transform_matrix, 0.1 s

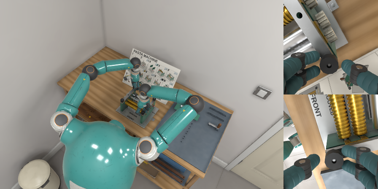R 359 -121 147, 0 0 -100, 87 -49 0, 29, tips 0 -24 146, 12 23 147, -12 23 146. L 558 1 147, 0 0 -100, 78 63 0, 29, tips 0 24 145, 12 -23 146, -12 -22 146. Base. Camera -371 -264 1249, 62 13 -78, 29 -96 6
right matrix: 0.495 0.869 0.003 0.359 0.869 -0.495 0.004 -0.121 0.005 0.001 -1.000 0.147; gripper: 0.029; thumb: 0.000 -0.024 0.146; index: 0.012 0.023 0.147; middle: -0.012 0.023 0.146
left matrix: -0.631 0.776 0.003 0.558 0.776 0.631 -0.004 0.001 -0.005 0.000 -1.000 0.147; gripper: 0.029; thumb: 0.000 0.024 0.145; index: 0.012 -0.023 0.146; middle: -0.012 -0.022 0.146
base: 0.000 0.000 0.000

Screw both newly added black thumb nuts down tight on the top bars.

right matrix: 0.029 1.000 0.009 0.359 1.000 -0.029 0.004 -0.122 0.004 0.009 -1.000 0.147; gripper: 0.030; index: 0.012 0.024 0.147
left matrix: -0.925 0.381 0.005 0.558 0.381 0.925 -0.002 0.002 -0.005 0.000 -1.000 0.147; gripper: 0.030; thumb: 0.000 0.023 0.145; middle: -0.012 -0.023 0.146
